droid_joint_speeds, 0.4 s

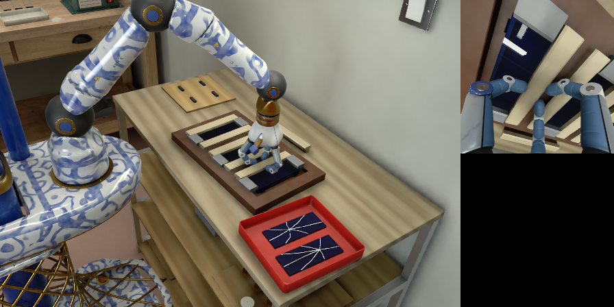R joints 30 34 0 97 3 50 -123, 484 -238 869, 1 3 -100, -2 100 3, 30, tips 0 -26 133, 17 13 132, -17 13 131. Torso joints 487. Base. Camera -147 -930 1592, 48 64 -59, 81 -58 3

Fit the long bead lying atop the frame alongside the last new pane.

[0.00, 0.00, 0.00, 0.00, 0.00, 0.00, 0.00, 0.68, 0.000, -0.037, 0.009, 0.034, 0.024, 0.010, -0.033, 0.021, 0.011, 0.000, 0.000, 0.000, 0.000]
